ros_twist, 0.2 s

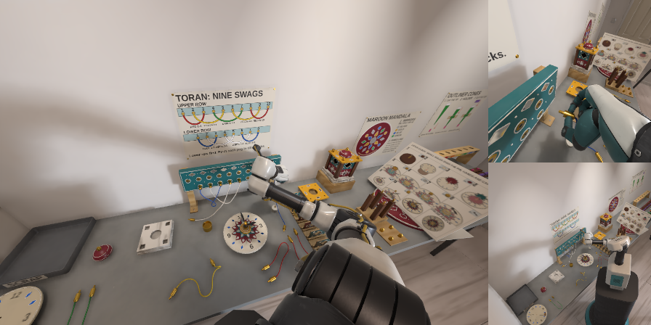R 378 -590 205, 38 -23 -90, -41 -91 6, 2, tips 18 34 106, 18 56 108, 6 46 62, -10 43 56, -22 42 50. Base. Head -45 35. Camera 55 -68 717, 58 -58 -58, -71 -71 0

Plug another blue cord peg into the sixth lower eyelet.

twist: {linear: {x: 0.115, y: 0.193, z: -0.089}, angular: {x: 1.13, y: -0.51, z: -0.19}}
gripper: {position: 0.000}
thumb: {thumb_x: 0.000, thumb_y: 0.000, thumb_z: 0.000}
index: {index_x: 0.000, index_y: 0.000, index_z: 0.000}
middle: {middle_x: 0.000, middle_y: 0.000, middle_z: 0.000}
ring: {ring_x: 0.000, ring_y: 0.000, ring_z: 0.000}
little: {little_x: 0.000, little_y: 0.000, little_z: 0.000}
cmd_vel: {linear: {x: 0.000, y: 0.000}, angular: {z: 0.00}}
head: {pan: 0.00, tilt: 0.00}
